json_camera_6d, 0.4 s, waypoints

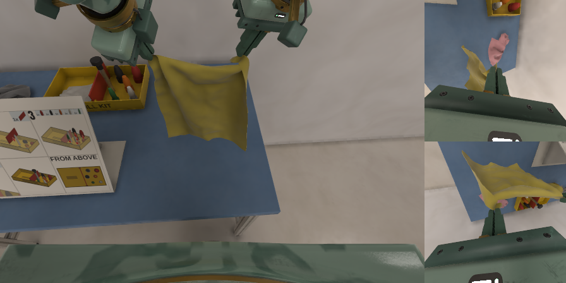R 64 -189 393, -32 23 92, -93 11 -35, 2. L -130 -178 382, 2 1 100, 25 -97 0, 2. Base. Head 0 57. Camera 593, 0 -54 -84
{"right": {"position": [0.064, -0.189, 0.393], "rotation": [0.186, 0.966, -0.179, -0.929, 0.113, -0.352], "gripper": 0.002}, "left": {"position": [-0.130, -0.178, 0.382], "rotation": [-0.969, -0.248, 0.018, 0.248, -0.969, 0.001], "gripper": 0.002}, "base": [0.000, 0.000, 0.000], "head": [-0.001, 0.998]}

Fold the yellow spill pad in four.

{"right": {"position": [0.065, -0.151, 0.374], "rotation": [0.159, 0.949, -0.274, -0.947, 0.068, -0.314], "gripper": 0.000}, "left": {"position": [-0.130, -0.139, 0.362], "rotation": [-0.978, -0.202, 0.046, 0.206, -0.973, 0.101], "gripper": 0.000}, "base": [0.000, 0.000, 0.000], "head": [-0.001, 0.998]}
